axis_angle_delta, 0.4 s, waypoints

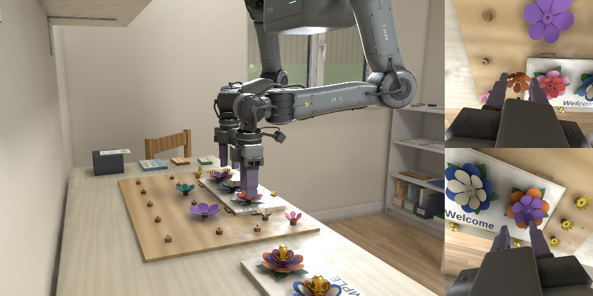R 215 -106 80, 0 0 -100, 50 -86 0, 38. L 279 187 85, 0 0 -100, -15 -99 0, 41. Base. Camera 657 1015 381, -34 -92 -20, -94 35 -1

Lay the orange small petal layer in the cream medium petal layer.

right position: -2.8 -10.0 -0.8; rotation: -0.96 -0.01 -0.29 0.2
left position: -2.3 -12.4 -0.3; rotation: 0.01 -0.01 1.00 5.8; gripper: 4.1
base: 0.0 0.0 0.0
